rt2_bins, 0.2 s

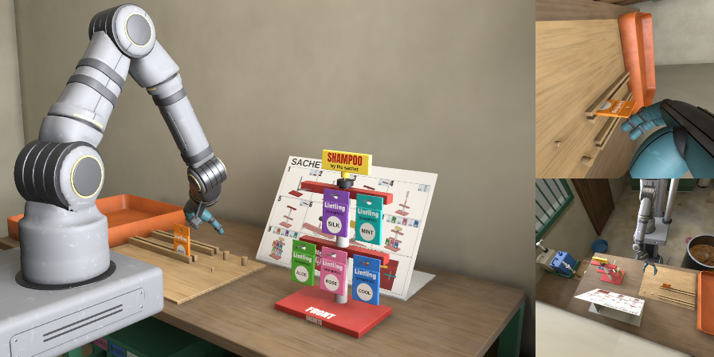R 479 105 133, 61 0 -79, 3 100 2, 68, tips 13 -1 104, 18 80 105, 3 80 105. Base. Camera -361 -738 481, 77 61 -19, 62 -78 1

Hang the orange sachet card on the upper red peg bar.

0 130 170 118 127 115 128 40 128 128 128 128 128 128 128 128 128 128 128 128
